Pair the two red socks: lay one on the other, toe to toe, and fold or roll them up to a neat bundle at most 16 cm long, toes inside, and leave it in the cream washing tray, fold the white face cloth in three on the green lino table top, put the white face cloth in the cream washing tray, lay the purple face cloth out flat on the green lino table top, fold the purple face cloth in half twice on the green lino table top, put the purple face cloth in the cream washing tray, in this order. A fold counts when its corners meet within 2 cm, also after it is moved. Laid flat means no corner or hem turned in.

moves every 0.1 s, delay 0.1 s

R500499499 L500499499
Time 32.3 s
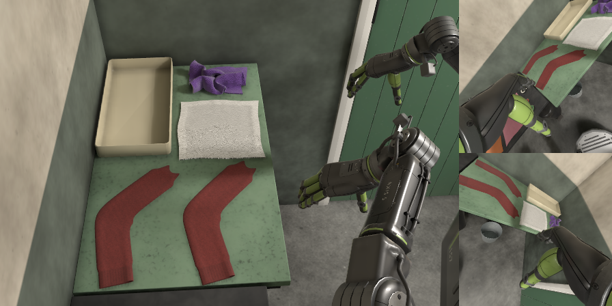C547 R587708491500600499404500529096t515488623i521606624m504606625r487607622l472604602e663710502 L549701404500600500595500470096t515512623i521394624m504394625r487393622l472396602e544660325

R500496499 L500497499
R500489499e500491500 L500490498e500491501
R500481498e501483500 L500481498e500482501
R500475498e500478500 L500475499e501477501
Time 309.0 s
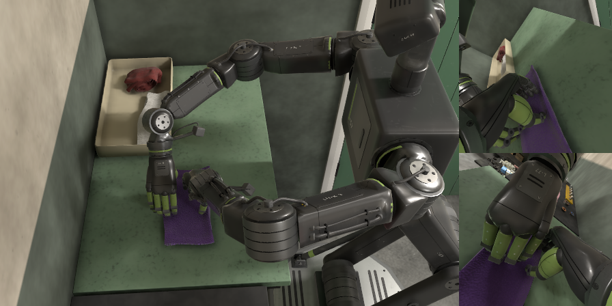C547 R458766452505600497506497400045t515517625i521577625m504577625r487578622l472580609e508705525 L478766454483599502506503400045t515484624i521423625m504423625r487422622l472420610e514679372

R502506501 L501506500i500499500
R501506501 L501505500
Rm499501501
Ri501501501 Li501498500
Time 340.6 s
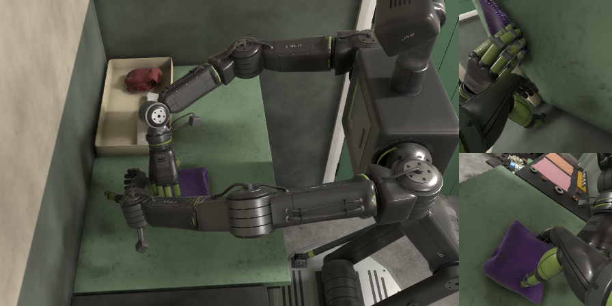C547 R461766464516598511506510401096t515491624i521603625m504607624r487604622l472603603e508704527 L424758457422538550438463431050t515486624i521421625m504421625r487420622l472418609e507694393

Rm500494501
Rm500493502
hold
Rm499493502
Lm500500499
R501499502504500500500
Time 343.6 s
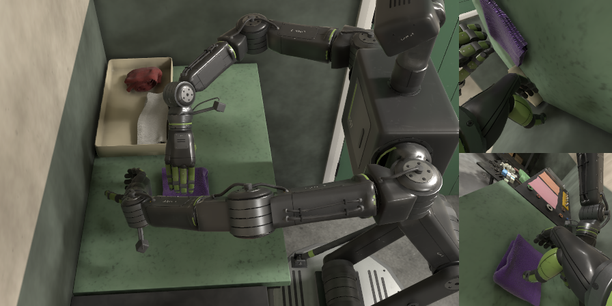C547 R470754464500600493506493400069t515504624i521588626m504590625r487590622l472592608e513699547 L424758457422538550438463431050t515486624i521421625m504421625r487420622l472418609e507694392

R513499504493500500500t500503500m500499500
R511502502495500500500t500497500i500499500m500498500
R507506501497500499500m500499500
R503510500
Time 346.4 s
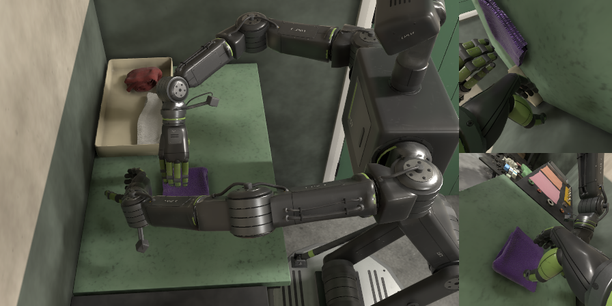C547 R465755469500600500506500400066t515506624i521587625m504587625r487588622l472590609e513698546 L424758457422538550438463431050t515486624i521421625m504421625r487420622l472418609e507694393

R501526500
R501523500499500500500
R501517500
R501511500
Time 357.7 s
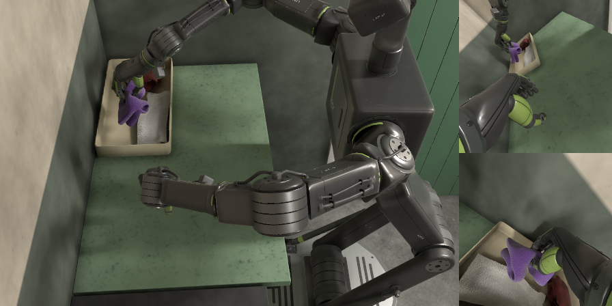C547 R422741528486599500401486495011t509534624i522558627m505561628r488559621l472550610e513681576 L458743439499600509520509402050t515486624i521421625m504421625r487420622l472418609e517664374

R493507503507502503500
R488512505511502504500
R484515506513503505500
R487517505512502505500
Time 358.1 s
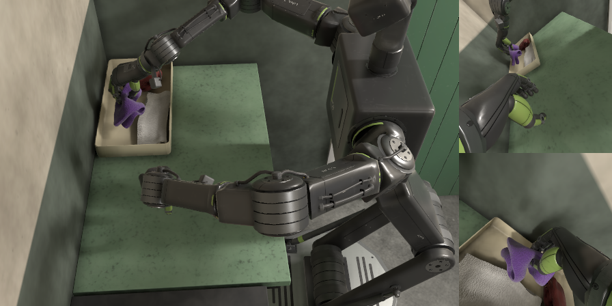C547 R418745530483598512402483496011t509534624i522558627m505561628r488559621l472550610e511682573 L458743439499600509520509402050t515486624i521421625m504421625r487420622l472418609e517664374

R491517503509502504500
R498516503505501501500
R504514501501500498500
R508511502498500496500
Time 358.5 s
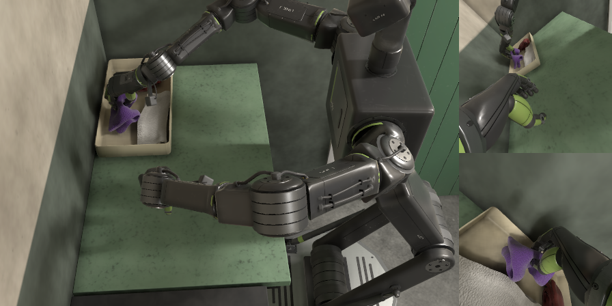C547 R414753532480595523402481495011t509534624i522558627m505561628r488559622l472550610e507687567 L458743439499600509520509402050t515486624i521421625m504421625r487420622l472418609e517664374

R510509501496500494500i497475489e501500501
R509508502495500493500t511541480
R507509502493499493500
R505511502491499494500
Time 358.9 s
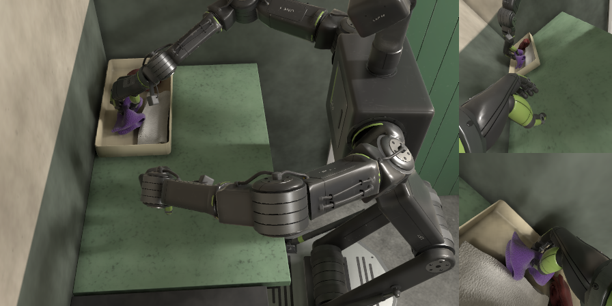C547 R418758532489598517401489496011t509533624i521557627m505561628r488559621l472550610e507688568 L458743439499600509520509402050t515486624i521421625m504421625r487420622l472418609e517664374

R503512502490500494500m500481491
R502511502492500495500
R502511501494500496500i498475488
R502509501496500497500l500499499
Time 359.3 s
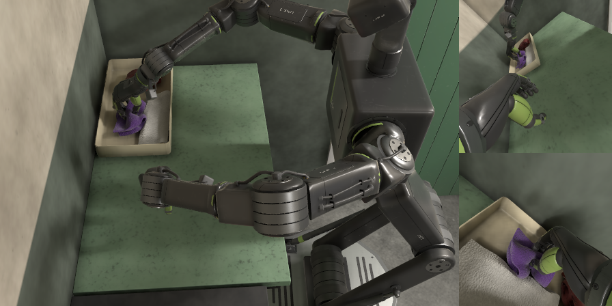C547 R419763532497600504400497496010t508532624i521557627m503560628r488558621l472550610e508691569 L458743439499600509520509402050t515486624i521421625m504421625r487420622l472418609e517664374

R502507501497500498500
R502507501t511543479
hold
hold
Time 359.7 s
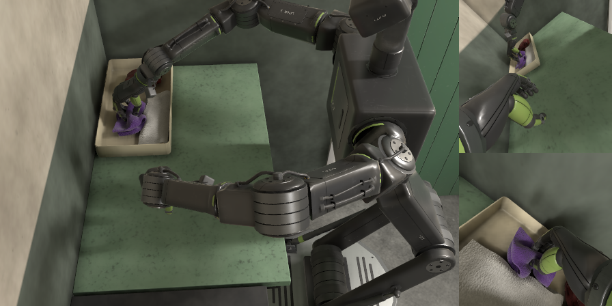C547 R419764532498600500400498496010t509532624i521557627m503559628r488557621l472549609e508693569 L458743439499600509520509402050t515486624i521421625m504421625r487420622l472418609e517664374

R501503501t510537483i498480491m501486493r500501500l499503501
R501500501t507513496i499500498m501503498r500512502l496515504
R501500501t506484501i499520500m501522499r500521502l498532502
R500501501t506473500i499524499m501526498r500524501l502533499
Rt506470499i499525498m501524497l503524497
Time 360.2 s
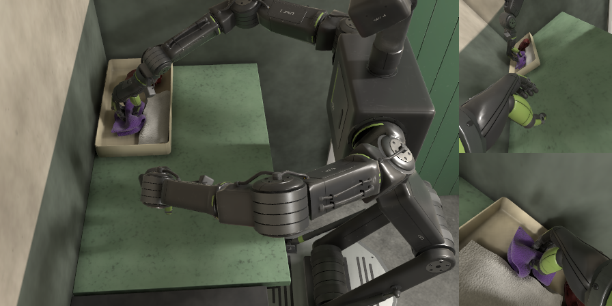C547 R418763532499600500400499496019t510531624i521563626m504566627r488568622l468565613e508693569 L458743439499600509520509402050t515486624i521421625m504421625r487420622l472418609e517664374

R501500500t504476497i500523497m501518497r500512499l502512497
R500500500t503485497i500518497m501512498l501505498
Rt500498500
R500500499t499508502i500494501m500498501r500495500l500497499
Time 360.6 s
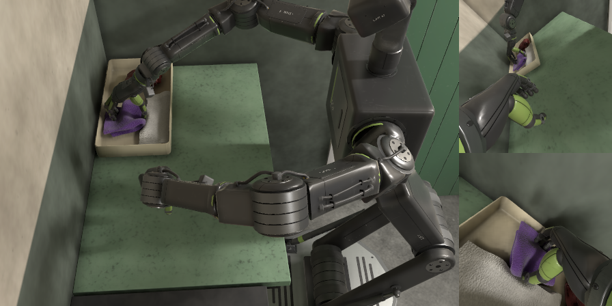C547 R418764533499600500400499496078t517499623i521593624m505592624r488588622l472587610e508693569 L458743439499600509520509402050t515486624i521421625m504421625r487420622l472418609e517664374

R500500500t499521502i500483502m499492502r500494500
R499499500500500499500t499505501i500493502m499494502r500501500l500502499
Rt500509500i500491501m500496501r500498500l500500499
R501500500t500518497i500487499m500493499r500495500l500496500
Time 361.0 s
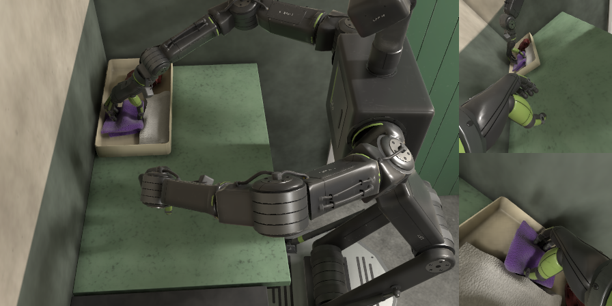C547 R417764533499600500400499496059t516512625i521585625m504588625r488584622l472585609e507694568 L458743439499600509520509402050t515486624i521421625m504421625r487420622l472418609e517664374

R500501500t500516498i500488499m500494499
Rt500509499i500491499m500494500r500492500l500494500
R500500500i500494500m500495501r500491500l500492500
R500500500t500498501m500496501r500491500l500492500
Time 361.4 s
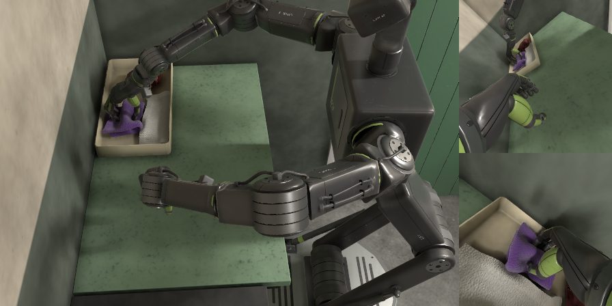C547 R417764532500600500400500496037t516525623i521575625m504581624r488579622l472581609e507694567 L458743439499600509520509402050t515486624i521421625m504421625r487420622l472418609e517664374

R500500500t500498500m500497500l500494500
Rm500498500r500495500l500496500
R500501501t500499500l500497500
Rt500499500
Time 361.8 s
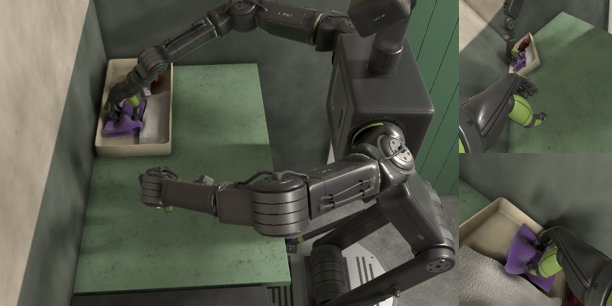C547 R416764532500600500400500496036t515523624i521571625m504576625r488571622l473572609e507694567 L458743439499600509520509402050t515486624i521421625m504421625r487420622l472418609e517664374

R500500500t500498501
R500501500500500499500r500498499l500499500
R500501501
Rm500500501l500499500
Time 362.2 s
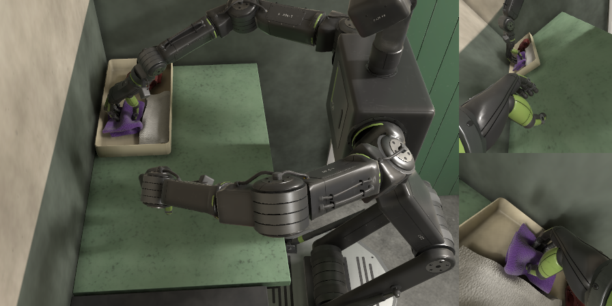C547 R415765532500600500400500496036t515521624i521570625m504574624r488569622l473570609e506695566 L458743439499600509520509402050t515486624i521421625m504421625r487420622l472418609e517664374

Rr500498500
Rl500499500
Rt499501500
hold
Ri500500501
R502500500
Rt500501500l500499500
R502500501i500499500m500499500r500498500
hold
Rt500501500l500499500
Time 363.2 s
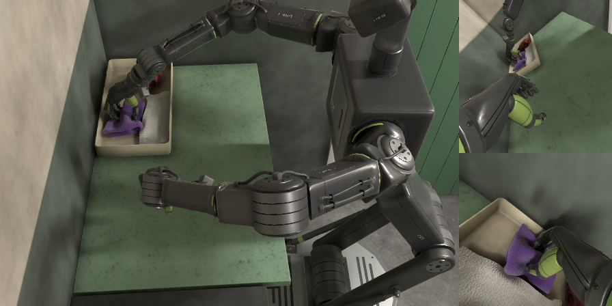C547 R415764532500600500400500496035t515521625i521569625m504573625r488567622l473568609e506695566 L458743439499600509520509402050t515486624i521421625m504421625r487420622l472418609e517664374

R503500501
hold
Rt500501500r500499500
hold
hold
R502501500t500501500l500499500
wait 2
R502499500
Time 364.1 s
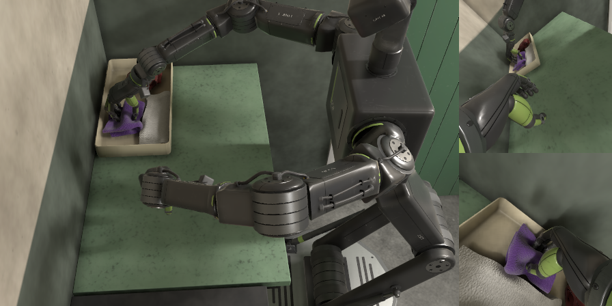C547 R415764532500600500400500496034t515522625i521569625m504573625r488566622l473567609e506695566 L458743439499600509520509402050t515486624i521421625m504421625r487420622l472418609e517664374

R502498500t500497500i500504501m500504501r500505500l500506501
R502498501t500489500i500513501m500511501r500515501l500516502
Rt500484500i500518500m500515500r500522500l499522500
R501498500t500486500i500517499m500514500r500519499l500516498
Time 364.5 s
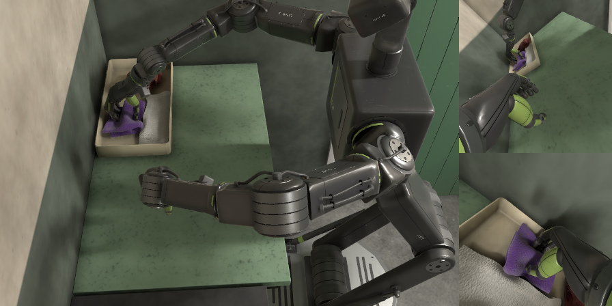C547 R416764533501600500400501496046t515516625i521576626m504579626r488575623l472579611e506694566 L458743439499600509520509402050t515486624i521421625m504421625r487420622l472418609e517664374

Ri501513499m500510500l501508498
Ri501509499m500506500r500503499
R501499500
hold
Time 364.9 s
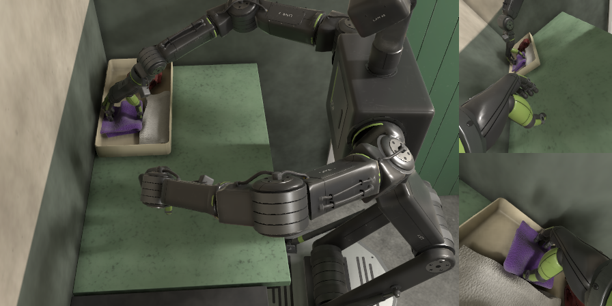C547 R416764533501600500400501496071t515505625i521592625m504591625r488590621l473590609e506694566 L458743439499600509520509402050t515486624i521421625m504421625r487420622l472418609e517664374

hold
Ri499500500m500501500
Ri500499500
R501500500m501500500
Ri500498500
Rm500499500
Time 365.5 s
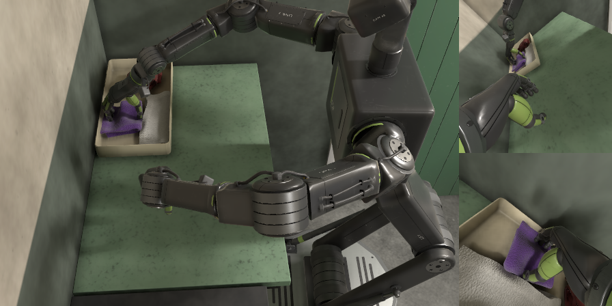C547 R416764533501600500400501496071t515505625i521592625m504591625r488589621l473591609e506694566 L458743439499600509520509402050t515486624i521421625m504421625r487420622l472418609e517664374

Rt500504500i500496501r500495500l500496501
Rt500509500i500493501m500497500
Rt500513500i500492501m500496500
Rt500509500r500497500l500497500
Rt500507499i500493499m500496500r500495500l500495500
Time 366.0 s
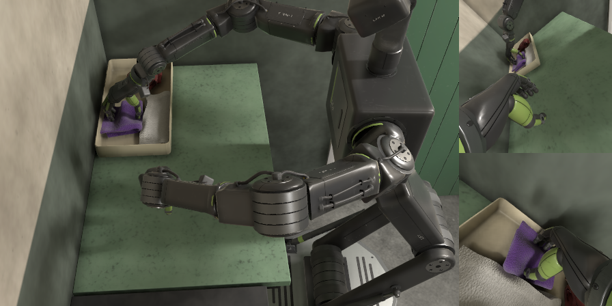C547 R416764532500600500400500496057t515514625i521585626m504587625r488585621l473587610e506694566 L458743439499600509520509402050t515486624i521421625m504421625r487420622l472418609e517664374

Rt500506499i500493499m500495500r500494500l499494500
Rt500506499i500493499m500494500r500494500l499495500
Rt500506499i500493500m500494500r500494500l500495499
Rt500505499i500494500m500494500r500494500l500495499
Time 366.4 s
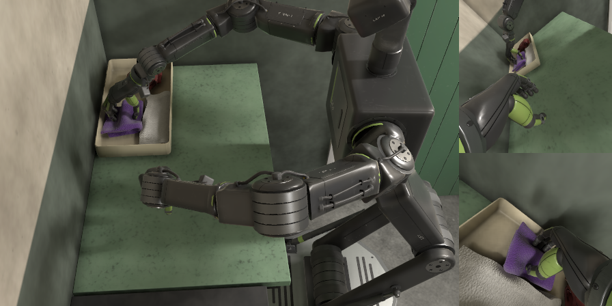C547 R416764532501600500400501496045t515520624i521579625m504582625r488579621l472580610e506694566 L458743439499600509520509402050t515486624i521421625m504421625r487420622l472418609e517664374

Rt500505500i500494500m500495500r500495500l500496500
Rt500502500r500495500l500496500
Rm500498500r500496500l500496500
Rt500499500m500498500r500496500l500496500
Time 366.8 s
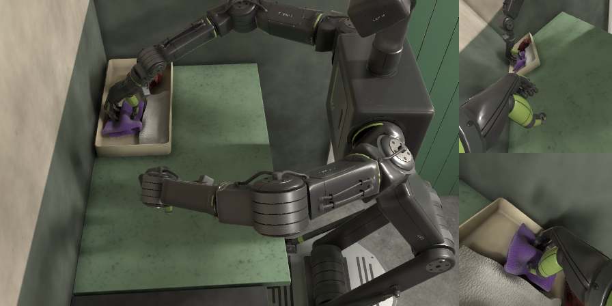C547 R416764532501600500400501496034t515525623i521573625m504575625r488573621l473575609e506694566 L458743439499600509520509402050t515486624i521421625m504421625r487420622l472418609e517664374

Rt500498500r500497500l500497500
R501499501500500498500
R500498501501500496500
R499497500501500492500t500499500
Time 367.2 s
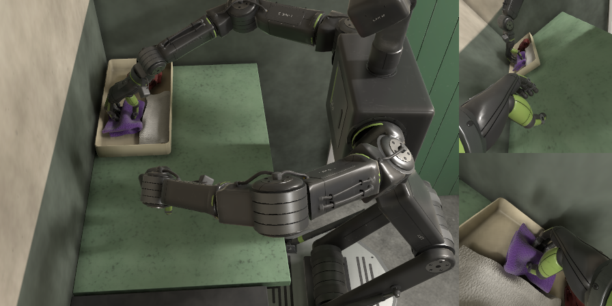C547 R416764533502600500400502495034t515523624i521572625m504574625r488569621l473570609e506694566 L458743439499600509520509402050t515486624i521421625m504421625r487420622l472418609e517664374

R499496500501500489500t500499501m500500501
R499496500500500490500
R500497500500500493500r500499500
R501498500500500496500m500499500l500499500
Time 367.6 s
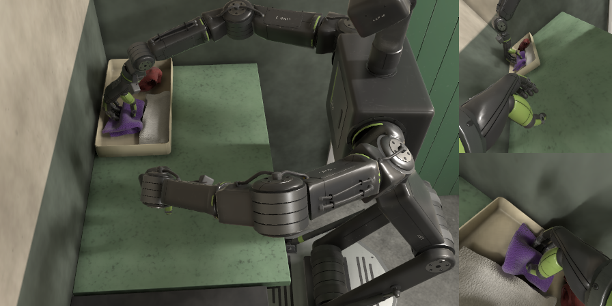C547 R415763533515599501401515495036t515522624i521572625m504573625r488568621l473570609e503696558 L458743439499600509520509402050t515486624i521421625m504421625r487420622l472418609e517664374

R502499500t500501500r500498500
hold
Rl500499500
hold
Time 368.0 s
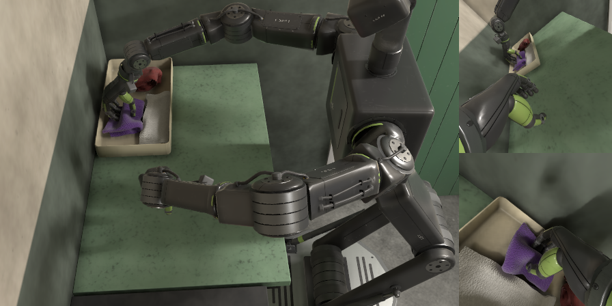C547 R415763532519598501402519495035t515522624i521572625m504573625r488566621l473569609e502696556 L458743439499600509520509402050t515486624i521421625m504421625r487420622l472418609e517664374

hold
Ri500499500
R502499501
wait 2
R502500501500500503500m500499500l500499500
R503502501500500508500e504495514
R504503502500500512500
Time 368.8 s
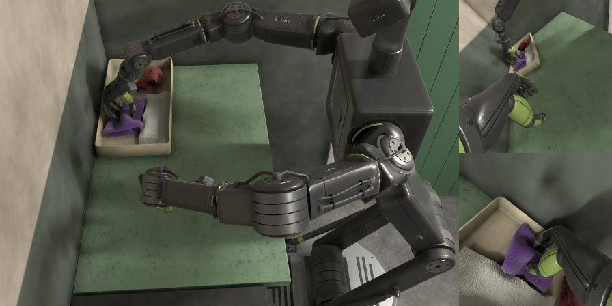C547 R415763533517599501402517495034t515522624i521571625m504572625r488566621l473569609e503696557 L458743439499600509520509402050t515486624i521421625m504421625r487420622l472418609e517664374

R505504502499500514500
R507504501499500511500
R507502500499500507500
R507502500
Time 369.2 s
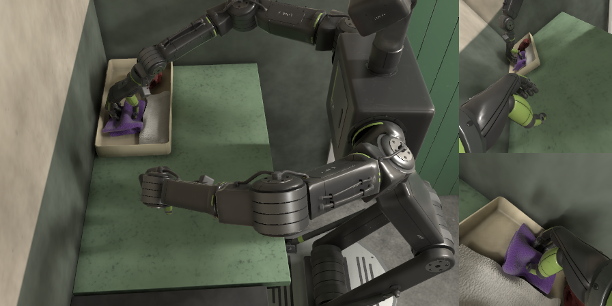C547 R416764533499600500400499495034t515522624i521571625m504572625r488566621l473568609e507693567 L458743439499600509520509402050t515486624i521421625m504421625r487420622l472418609e517664374

R508501500
R507501500
R506501501
hold
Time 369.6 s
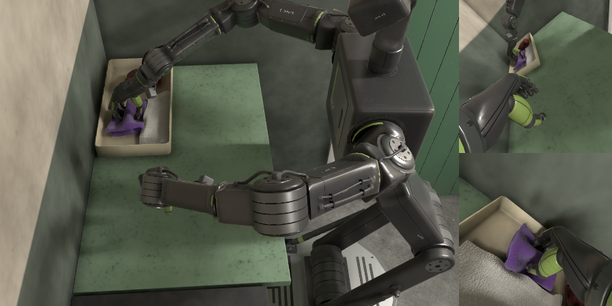C547 R418764533496600500400496496034t515523624i521571625m504572625r488566621l473568609e508692570 L458743439499600509520509402050t515486624i521421625m504421625r487420622l472418609e517664374

hold
hold
R501499500t500499500i500501500m500501500r500501501l500502501
R500498500t500493500i500506500m500507500r500509501l500508501
R499498500t500487500i500513500m500513500r500516501l500516501
